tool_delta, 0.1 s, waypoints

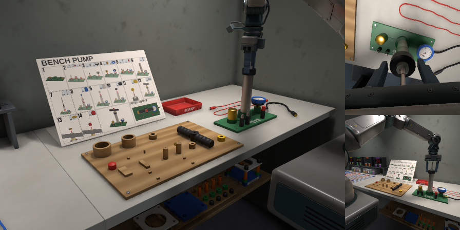R 291 185 1019, 0 100 0, 50 0 86, 59. Base. Camera 386, 0 34 94, 100 0 0

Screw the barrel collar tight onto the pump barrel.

R499500500500500393500 B501500500
